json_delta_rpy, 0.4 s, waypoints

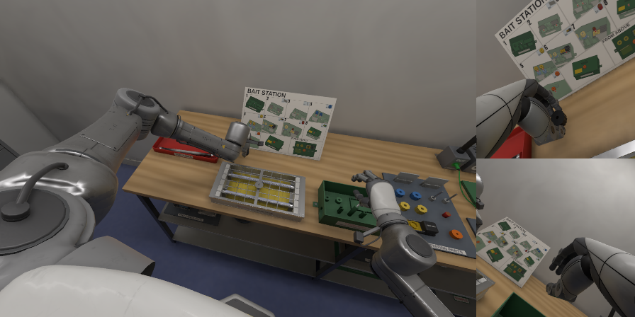R 608 -181 212, 67 22 -71, 67 22 71, 25, tips 15 30 134, 26 71 136, 7 71 136, -11 44 71. L 730 259 73, 0 -1 -100, -97 -26 0, 25, tips 15 -28 134, 26 -70 135, 7 -69 135, -11 -44 68. Base. Head 24 49. Camera 128 31 760, 60 26 -75, 40 -92 0

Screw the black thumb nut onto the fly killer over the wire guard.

{"right": {"position": {"x": 0.1, "y": -0.1, "z": 0.2}, "rotation": {"roll": -0.1, "pitch": 0.0, "yaw": 0.0}, "thumb": {"thumb_x": 0.2, "thumb_y": -0.1, "thumb_z": -0.8}, "middle": {"middle_x": 0.0, "middle_y": 0.1, "middle_z": 0.0}, "ring": {"ring_x": 0.2, "ring_y": 0.1, "ring_z": -0.5}}, "left": {"position": {"x": -50.0, "y": -41.6, "z": 42.8}, "rotation": {"roll": 0.2, "pitch": 0.5, "yaw": 7.9}, "grip": 0.09, "thumb": {"thumb_x": 1.0, "thumb_y": -14.4, "thumb_z": -3.5}, "index": {"index_x": -1.0, "index_y": 7.5, "index_z": -2.0}, "middle": {"middle_x": -0.4, "middle_y": 6.6, "middle_z": -3.1}, "ring": {"ring_x": 0.0, "ring_y": -0.5, "ring_z": -4.9}}}
